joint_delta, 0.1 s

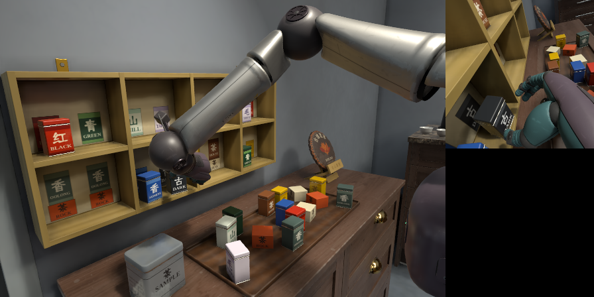R joints 7 69 46 84 68 -87 17, 685 56 1010, 78 -13 -62, -17 -98 0, 58, tips 15 10 124, 24 83 126, 6 83 125, -10 40 64, -22 40 58. Torso joints 798. Base. Camera 99 472 1241, 70 -68 -22, -70 -71 -4

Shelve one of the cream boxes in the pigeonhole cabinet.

R557470501618476507552512t500494500i500506500m500506500r500500501l500500500 B500500500
